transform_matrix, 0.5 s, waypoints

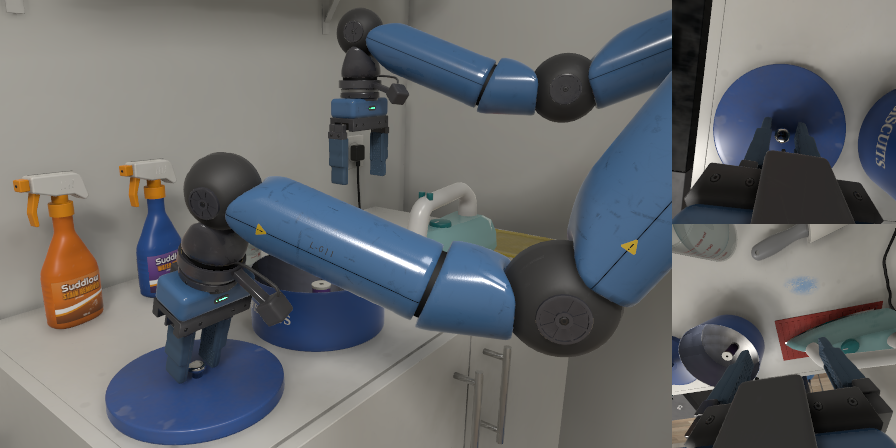R 676 10 1054, 0 0 -100, 0 -100 0, 94. L 605 410 897, 34 -1 -94, 0 -100 1, 34. Camera 104 740 1217, 63 -73 -26, -76 -65 -1
right matrix: 1.000 0.000 -0.001 0.676 0.000 -1.000 0.000 0.010 -0.001 0.000 -1.000 1.054; gripper: 0.094
left matrix: 0.940 0.000 0.340 0.605 0.002 -1.000 -0.006 0.410 0.340 0.006 -0.940 0.897; gripper: 0.034

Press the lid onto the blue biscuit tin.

right matrix: 1.000 0.000 -0.001 0.676 0.000 -1.000 -0.001 0.010 -0.001 0.001 -1.000 1.054
left matrix: 0.938 0.001 0.347 0.605 0.001 -1.000 -0.001 0.410 0.347 0.001 -0.938 0.901; gripper: 0.011
